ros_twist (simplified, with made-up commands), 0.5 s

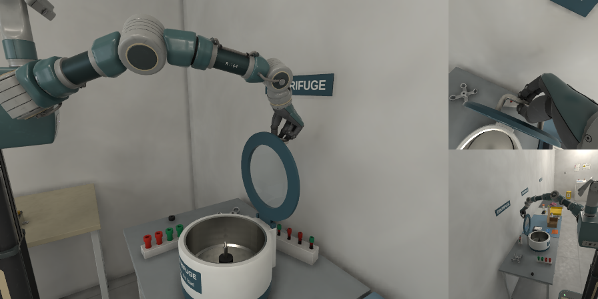R 703 -365 429, -16 30 -94, 99 0 -16, 0, tips 14 39 123, 24 54 126, 5 48 123, -10 43 56, -22 42 51. Base. Camera 190 -966 605, 46 85 -25, 88 -48 -3

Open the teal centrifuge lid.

twist: {linear: {x: 0.000, y: 0.000, z: 0.000}, angular: {x: 0.00, y: 0.00, z: 0.00}}
gripper: {position: 0.016}
thumb: {thumb_x: 0.001, thumb_y: -0.025, thumb_z: 0.003}
index: {index_x: 0.001, index_y: 0.026, index_z: -0.001}
middle: {middle_x: 0.000, middle_y: 0.029, middle_z: 0.003}
ring: {ring_x: 0.000, ring_y: -0.003, ring_z: 0.004}
little: {little_x: 0.001, little_y: -0.004, little_z: 0.004}
cmd_vel: {linear: {x: 0.000, y: 0.000}, angular: {z: 0.000}}
